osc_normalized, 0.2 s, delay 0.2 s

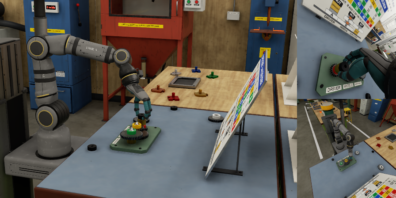R 423 -15 70, -3 1 -100, 81 -59 -3, 31, tips 13 18 104, 20 62 105, 5 61 105. Base. Camera 818 -1370 558, -25 92 -29, 96 27 1

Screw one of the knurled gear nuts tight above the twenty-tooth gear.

[0.002, -0.003, 0.000, -0.003, 0.008, 0.651, 0.21, 0.000, 0.000, 0.000, 0.000, 0.000, 0.000, 0.000, 0.000, 0.000, 0.000, 0.000, 0.000]
